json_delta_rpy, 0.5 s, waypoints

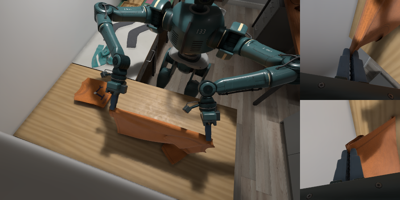R 627 -125 1053, 71 16 -69, -67 -14 -73, 3. L 532 306 1052, 58 48 -66, -69 -15 -71, 4. Base. Camera 816 183 1673, -43 -25 -87, -52 86 1

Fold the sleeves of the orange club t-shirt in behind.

{"right": {"position": {"x": -46.5, "y": -11.2, "z": -40.1}, "rotation": {"roll": -0.6, "pitch": 2.2, "yaw": 0.0}, "grip": 0.00}, "left": {"position": {"x": -47.3, "y": -10.6, "z": -39.0}, "rotation": {"roll": -0.2, "pitch": 2.3, "yaw": 0.4}}, "base": {"forward": -0.1, "left": 0.0, "turn_left": 0.0}}
